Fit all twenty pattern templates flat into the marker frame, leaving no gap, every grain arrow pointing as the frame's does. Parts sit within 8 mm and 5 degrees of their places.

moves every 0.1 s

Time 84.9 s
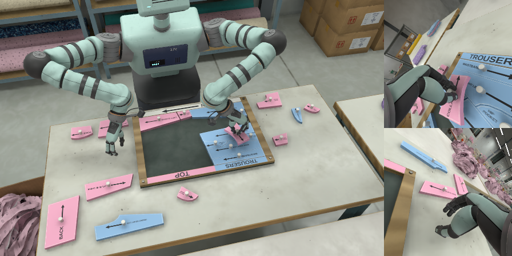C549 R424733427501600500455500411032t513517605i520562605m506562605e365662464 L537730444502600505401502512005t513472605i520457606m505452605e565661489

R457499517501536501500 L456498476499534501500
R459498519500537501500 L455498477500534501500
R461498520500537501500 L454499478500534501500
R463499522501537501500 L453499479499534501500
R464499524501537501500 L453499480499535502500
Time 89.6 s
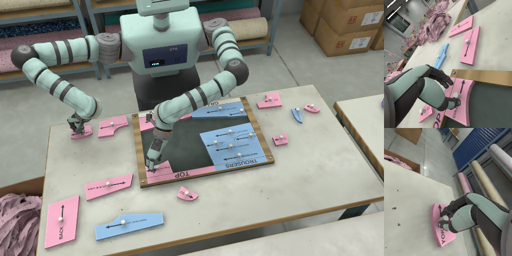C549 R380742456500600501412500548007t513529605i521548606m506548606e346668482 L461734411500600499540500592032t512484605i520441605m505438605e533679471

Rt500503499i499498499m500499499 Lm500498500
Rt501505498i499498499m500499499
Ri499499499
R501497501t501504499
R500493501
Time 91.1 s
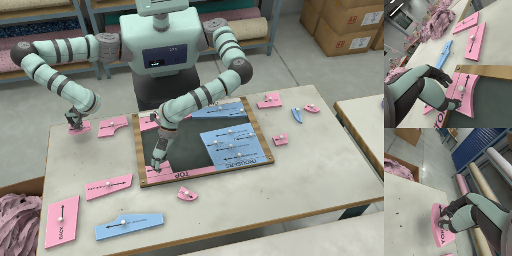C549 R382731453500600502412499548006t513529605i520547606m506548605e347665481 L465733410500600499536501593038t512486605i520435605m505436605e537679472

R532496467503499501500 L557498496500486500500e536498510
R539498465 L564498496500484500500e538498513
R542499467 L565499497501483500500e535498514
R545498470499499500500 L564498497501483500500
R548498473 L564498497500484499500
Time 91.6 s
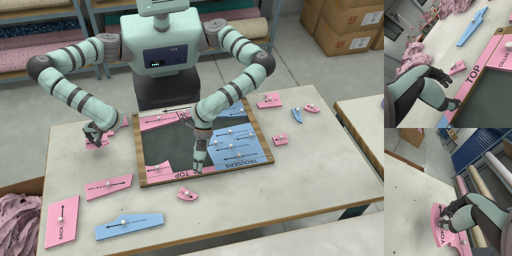C549 R403730435498600506412496547006t513529605i520547606m506548605e368664461 L499733408499600500507500600038t512486605i520435605m505436605e558677480

R552498476 L564499496500484499500
R556499478499499499500 L565499496500484500500
R559499482 L565499496500484500500
R561499486 L564498496500483499500
R563498491499499500500 L563498496500483499500
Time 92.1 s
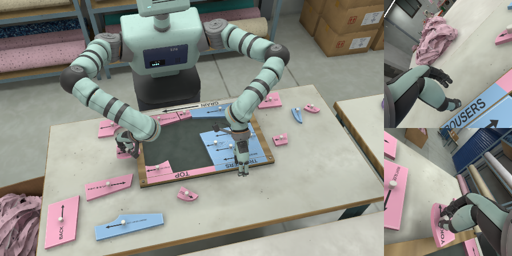C549 R434730423498600506411496546006t513529605i520547606m506548605e398666449 L535733405499600500476500597038t512486605i520435605m505436605e572676490

R562499494 L563499496500484500500
R553500498 L563499497500484500500
R540502501 L563498496500483499500
R524509502 L562498496500483499500
R510515501 L562498496500484499500
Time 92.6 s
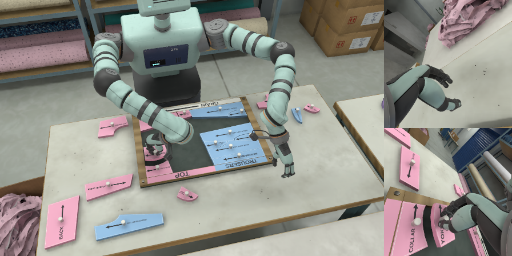C549 R460732422498600505411495545006t513529605i520547606m506548605e424670449 L571734403499600500447499585038t512486605i520435605m505436605e577677495

R502510501 L562498495500484499500
R499503501 L559498496500485499500
L544498498500488499500
L526498499499492499500
L511498500
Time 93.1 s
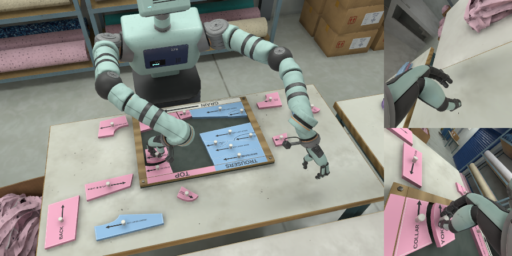C549 R461735422498600505411496545006t513529605i520547606m506548605e425672449 L599734401499600500427499569038t512486605i520435605m505436605e576681493

hold
L498498501
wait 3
L497497501
R497498502 L496497501
hold
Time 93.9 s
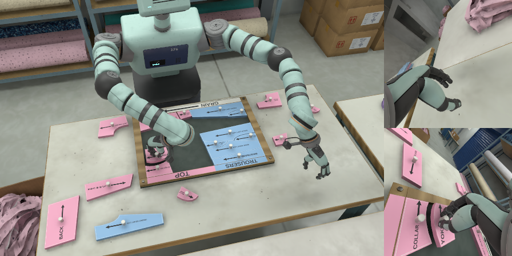C549 R461735422498600505411496545006t513529605i520547606m506548605e424672449 L599734401500600500427500569038t512486605i520435605m505436605e575681493

R497499501
R498499501 L498498502
hold
hold
R499500502501499499500
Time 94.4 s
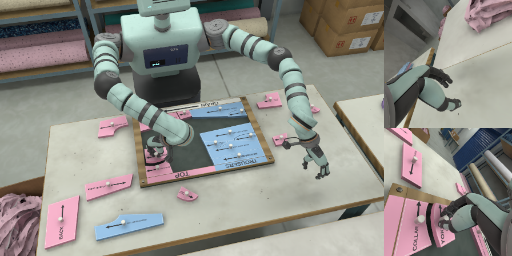C549 R460735422498600505411496545006t513529605i520547606m506548605e424672449 L598734401500600500427500569038t512486605i520435605m505436605e575681493

R498502502502499499500
R498504501e501510499
R498505501e502511498
R497505498
R496504495
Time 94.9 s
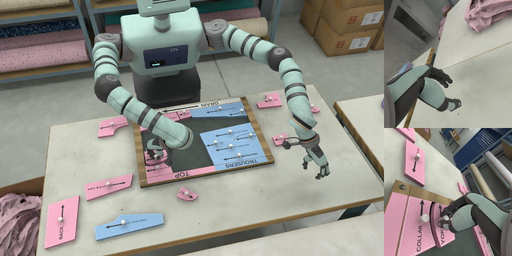C549 R460738421499600507410496544006t513529605i520547606m506548605e424675448 L598734401500600500427500569038t512486605i520435605m505436605e575681493

R496503496
R497502497
R498501499
hold
hold
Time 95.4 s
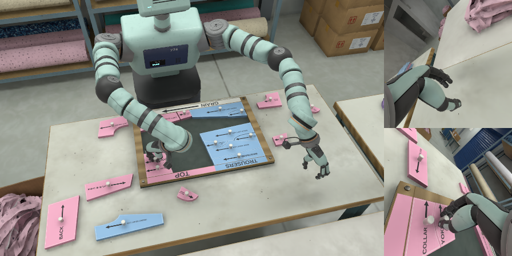C549 R459740419499600507410496544006t513529605i520547606m506548605e424677448 L598734401500600500427500569038t512486605i520435605m505436605e575681493

Rt500502499
Rt500501500i500499500m500499500
Rt500499500i500501500m500501500
Rt500499500i500502500m500502500
Rt500498500i500502500m500502500
R499497502499500499500t500497500i500503500m500503500
R498488502496500499500t500494500i500507500m500505500
R498479502494500499500t500490500i500511500m500510500
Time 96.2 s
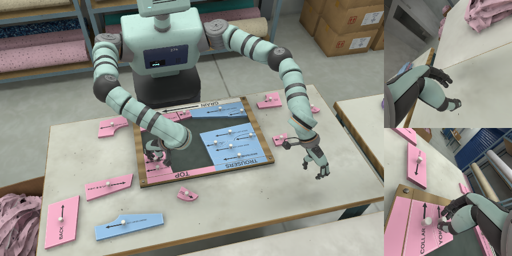C549 R459738419500600504410498544014t513525605i520552606m506552606e423675448 L598734401500600500427500569038t512486605i520435605m505436605e575681493

R498484502495500499500t500488500i500513500m500512500
hold
R499499501i500505499
hold
hold
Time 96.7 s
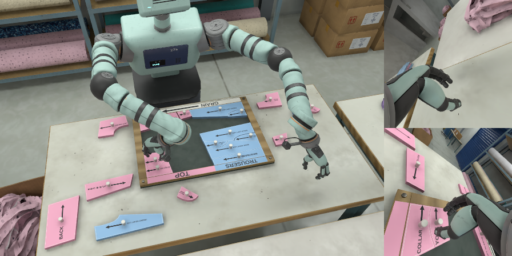C549 R459734419500600500410500544038t513514605i520564605m506564606e421672448 L598734401500600500427500569038t512486605i520435605m505436605e575681493

B500499500
B498493505
B494482513
B491470522
B488459530
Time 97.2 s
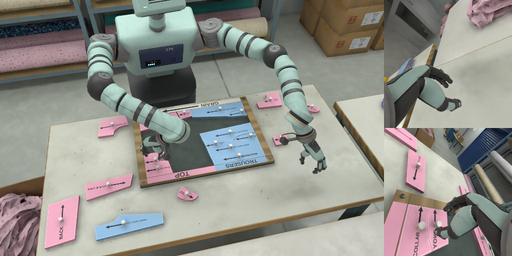C549 R457734420500600500408500540038t513514605i520565605m506564606e417672447 L597734409499600500424500565038t512486605i520435605m505436605e570681498

B485450536
B484444540
B484441542
B484442542
B485446539
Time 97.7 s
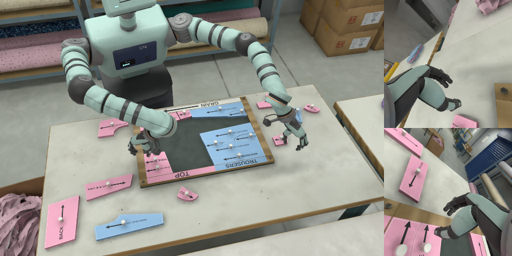C549 R446734422501600500403501525038t513514605i520565605m506564606e404672443 L586733433500600500415500553038t512486605i520435605m505436605e547681516

B487453534
B489462528
L501500501 B492473520
B495485511
hold
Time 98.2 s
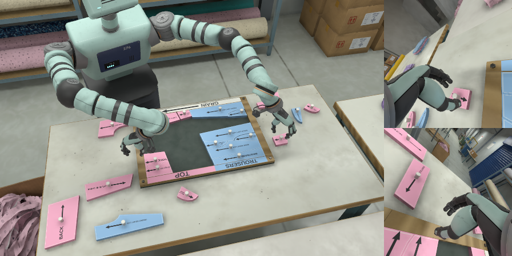C549 R440734423501600500402501517038t513514605i520565605m506564606e397673440 L579733444500600500411500546038t512486605i520435605m505436605e532681525

hold
hold
hold
hold
R497498501
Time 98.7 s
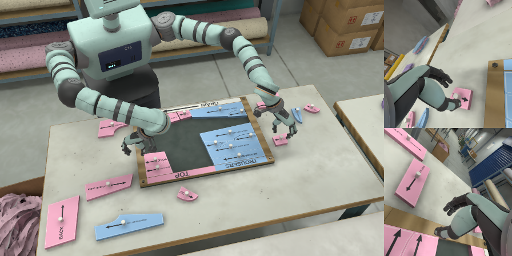C549 R441734423500600500402501518038t513514605i520565605m506564606e396672440 L580733444500600500411500546038t512486605i520435605m505436605e532681526

hold
hold
R496496497t500503499i500498500m500497499 L502503505t500496500i500503500m500502500
R492494493t500505499i499499500 L504508508t500494500i500505500m500504500
R487496487 L502510506t500494500i500505500m500504500
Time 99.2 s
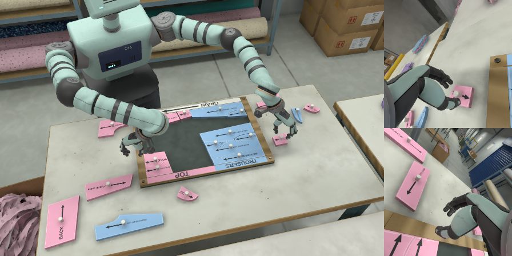C549 R439733421500600500402500517033t513517604i520564605m506562605e395671440 L581736446500600500411500546030t512482605i520439605m505438605e533682527

R482498481t500501500 L500511502t500495500i500505500m500504500
R480499479t500501500i500499500 L499511501t500495500i500505500m500504500
R481499478 L498509501t500495500i500505500m500504500
R481498479 L498504501t500496500i500505500m500504500
R481498479 Lt500496500i500506500m500504500
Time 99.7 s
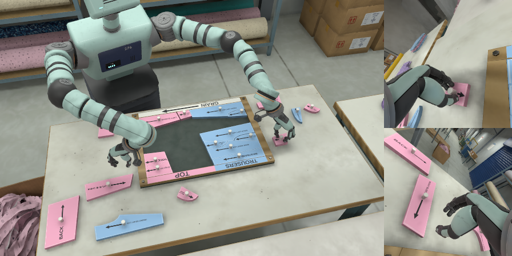C549 R430733408501600500402501518031t513518604i520563605m506562605e390670437 L582742446500600500411500546017t513475605i520446606m505444605e533685527

R481499479t500499500i500499500 Lt500495500i500506500m500504500
R480499479 Lt500495500i500506500m500504500
R481499479 Lt500495500i500506500m500504500
R482500480 Lt500498500i500506500m500504501
R486504485 Lt500500499i499501499m500504500
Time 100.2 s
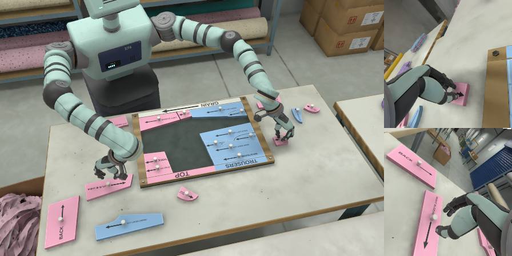C549 R421733397501600500402501518032t513517604i520562605m506562605e386671436 L581742446500600500411500546007t512471605i521453606m505450605e533685527

R490508492 Li499500499m500505500
R495506497 Lt501495499i499504499m500501499
L498497501t501494499
L498493501
L499487502t500495499
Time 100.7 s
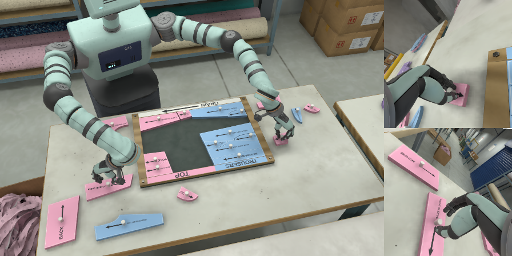C549 R419736395500600500402500518032t513517604i520562605m506562605e386673435 L581740446500600500411500546005t513470605i520455606m505451605e533685527

L498478502
L498472501
L498480501
R498499501
L499498501
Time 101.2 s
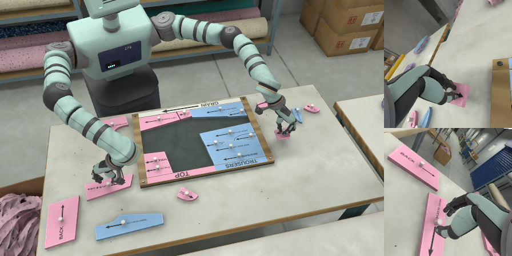C549 R419736395500600500402501518032t513517604i520562605m506562605e386673435 L581732446500600500411500546005t512470605i520455606m505450605e533680527

L499498501
hold
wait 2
R498498502 L499498502
L499498502
R499499502
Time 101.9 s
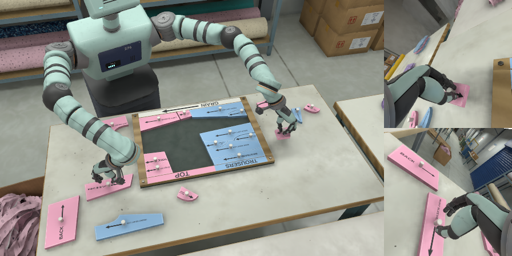C549 R419736395500600500402501518032t513517604i520562605m506562605e385673435 L582732446500600500411500546005t512470605i520455606m505450605e533680527

hold
hold
L488494502500500499500
L475491503
L456492503499499499500
L440497504
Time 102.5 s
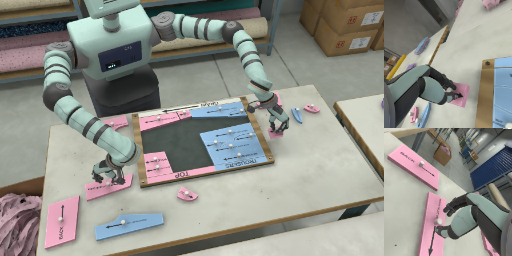C549 R419736395500600500402500518032t513517604i520562605m506562605e385673435 L571730447501600499411501545005t512470605i520455606m505450605e534676532

L433498505500499500500
L432498505
L432499504501499500500
L432499504501498500500
L432498504
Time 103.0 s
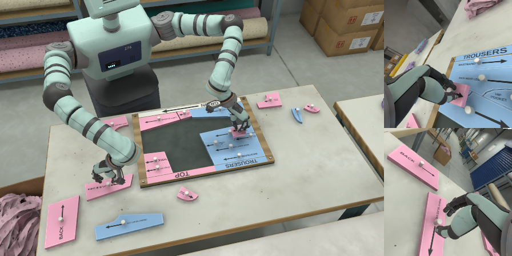C549 R419736395500600500402500518032t513517604i520562605m506562605e386673435 L539730448502600499410503544005t512470605i520455606m505450605e532670531

L431498504500499501500
L431498504500499501500
L432499505501499501500
L432499505501499501500
L432498504
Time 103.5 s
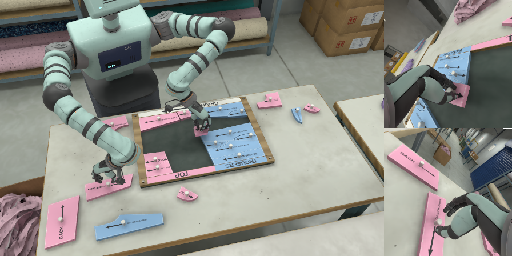C549 R419736395500600500402500518032t513517604i520562605m506562605e386673435 L498730450502600499409502541005t512470605i520455606m505450605e522665516

L432498504500498500500e465500464
L432499505
L433499505
L436499504501499501500
L447499504
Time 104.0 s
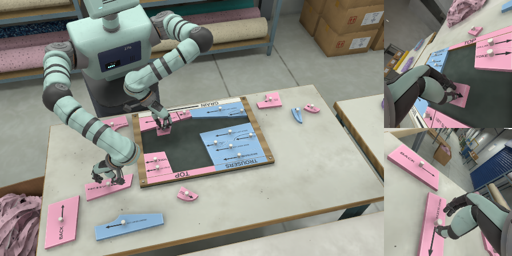C549 R419736395501600500402501518032t513517604i520562605m506562605e386673435 L461731452502600499408502539005t512470605i520455606m505450605e499663498

L460502503
L477509502
L490514502e494516493
L497509502
hold
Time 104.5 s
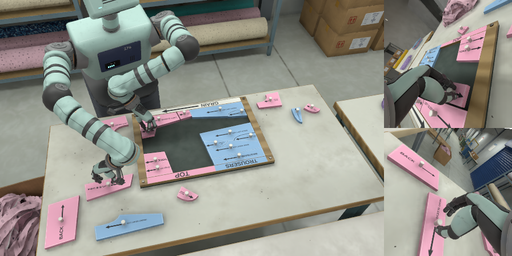C549 R419736395501600500402501518032t513517604i520562605m506562605e386673435 L449735452502600499408502539005t512470605i520455606m505450605e489667492

hold
hold
L500499501
L501499501500499500500
L502500500499498501500
L503502500
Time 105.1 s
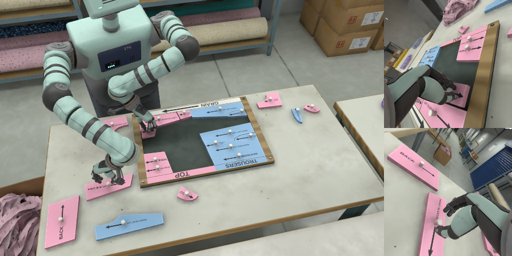C549 R419736395501600500402501518032t513517604i520562605m506562605e386673435 L449736452501600499407501538005t512470605i520455606m505450605e490668492

L502504501e501501500
L500505502e497500499
L497504503e496503498
L496503503e497504498
L496503503t502496499m500502499
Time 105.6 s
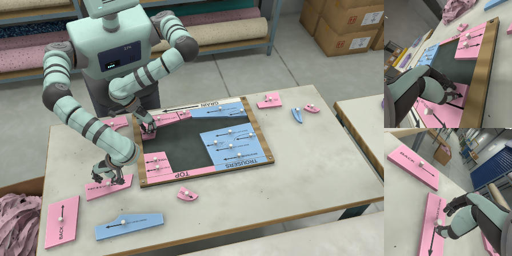C549 R419736395501600500402501518032t513517604i520562605m506562605e386673435 L449739453501600499407501537005t512470605i520455606m505450605e489668492

L497502503
hold
hold
L500499501
hold
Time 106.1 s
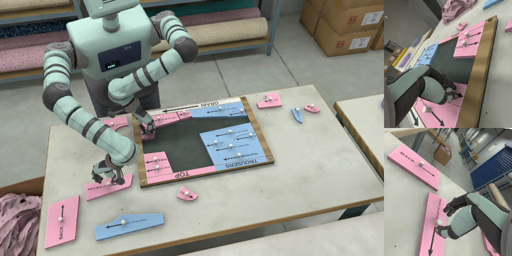C549 R419736395501600500402501518032t513517604i520562605m506562605e386673435 L448740453501600499407501537005t513470605i520455606m505450605e488669491

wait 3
L501500501
hold
hold
R500505502500500501500t500501500i500499500m500498500 Lt500497499i500502499
R500511502t500504500i500496500m500496500 L501500501501499500500t500499500i500501500m500501500
R500511502m500496500 Lt500501500i500499500m500499500
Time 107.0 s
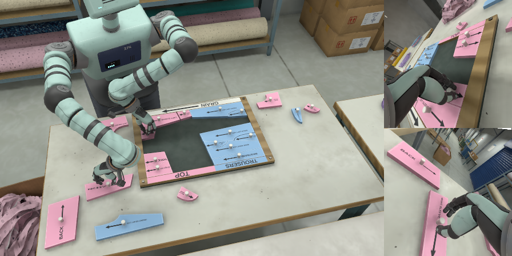C549 R418739395500600500402500518027t513519604i520560605m506559605e386675435 L448740453500600499407501537005t513470605i521455606m505450605e488669491

R500509502i500496500m500496500 L501500501500500500500t500501500i500498500m500498500
R499505502t500503500i500496500m500496500 Lt500502500i500497500m500498500
Ri500496500m500496500 L501498502t500503500i500497500m500497500
Rt500503500i500496500m500496500 L500489502t500506500i500493500m500495500
Rt500503500i500496500m500496500 L500480501t500511500i499488500m500490500
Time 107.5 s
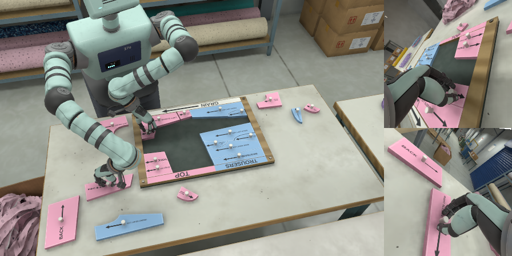C549 R418742395500600500402500518017t513523604i520554605m506553605e386677435 L448737453500600499407501537015t513475605i520450606m505445605e488668492

Rt500503500i500496500m500496500 L500484501i499488500m500490500
Rt500503500i500496500m500496500 Li500490500m500494500
Rt500503500i500495500m500496500 L500498501501500501500i500495500m500499500
Rt500503500i500495500m500495500
Rt500504500i500495500m500495500 L501499502500500500500
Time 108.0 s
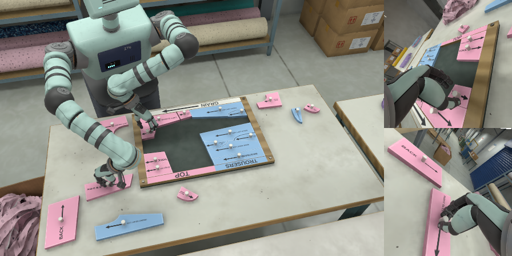C549 R418742395500600500402500518008t513527604i520548605m506547605e386677435 L448734453500600500407500537032t513483605i520438606m505438605e489665493

R500498502t500502500i500495500m500499500
Ri500499499m499499499 L500498501
R500498502t500503499
R500494502t500505499i500498499m500497499
R500487502
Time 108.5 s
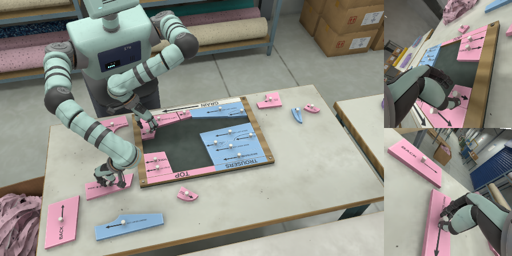C549 R419741395500600500402500518006t513527604i520546605m505546605e386676435 L448734453500600500407500537032t513483605i520438606m505439605e489665493

R500478502
R499472502
R499480502
hold
hold
